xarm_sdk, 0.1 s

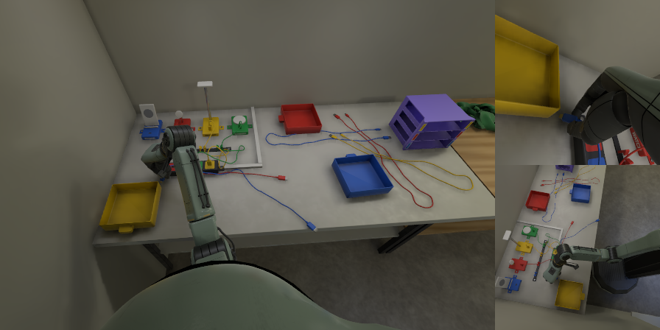R 676 126 31, 5 -2 -100, 65 76 2, 0, tips 19 43 149, 21 70 150, 8 54 76, -13 51 67. Base. Head -17 51. Camera 102 -22 720, 60 -18 -78, -29 -96 0
arm.set_servo_cartesian([676.5, 126.1, 31.4, 179.0, 2.7, 139.5])
arm.set_gripper_position(0)
arm.move_thumb(18.7, 43.0, 148.6)
arm.move_index(21.4, 70.2, 149.9)
arm.move_middle(7.9, 53.8, 75.8)
arm.move_ring(-13.5, 51.4, 67.4)
base.move(0.0, 0.0, 0.0)
head.move(-17.1, 51.5)

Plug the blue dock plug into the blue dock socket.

arm.set_servo_cartesian([678.4, 124.6, 29.3, 179.3, -6.2, 139.5])
arm.move_thumb(20.9, 58.7, 143.7)
arm.move_index(23.6, 56.4, 145.1)
arm.move_middle(7.8, 53.4, 76.1)
arm.move_ring(-13.5, 51.4, 67.3)
base.move(0.1, 0.0, 0.0)
head.move(-16.9, 51.5)
